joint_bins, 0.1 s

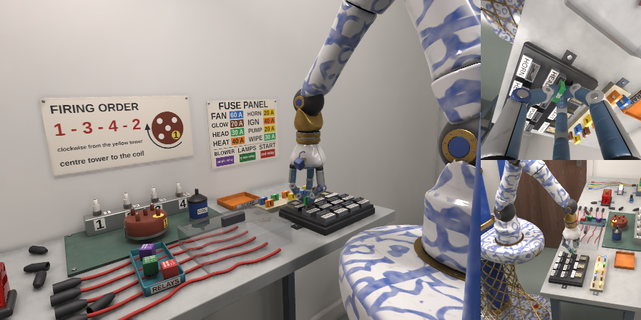R joints 2 17 17 126 -9 35 2, 421 84 70, 6 1 -100, 94 33 6, 0, tips 0 -11 144, 5 4 143, -4 4 144. Torso joints 542. Base. Camera -212 417 304, 96 -24 -17, -25 -97 -6

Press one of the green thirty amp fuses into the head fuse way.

127 130 127 129 127 125 129 88 128 128 128 128 128 128 128 128 128 128 128 128 128
